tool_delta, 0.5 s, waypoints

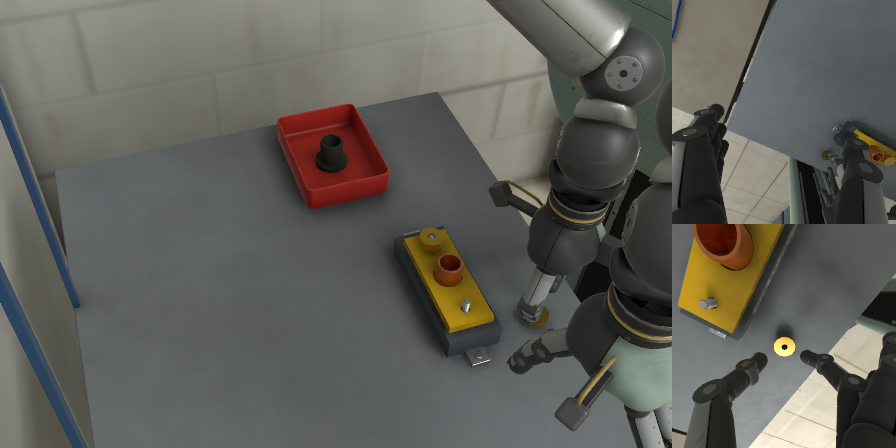R 257 735 556, -1 100 0, 59 1 80, 37, tips 0 -28 144, 23 102 129, 0 26 146, -23 100 132. L 230 602 329, 0 100 0, -68 0 73, 126, tips 0 76 145, 23 -74 147, 0 -74 147, -23 -74 147. Base. Camera 785, 1 74 67, 100 -2 0

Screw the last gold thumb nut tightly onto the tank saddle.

R501501531500500500499t500501500i500500500m500500500r500504497 L500500500 B500500500
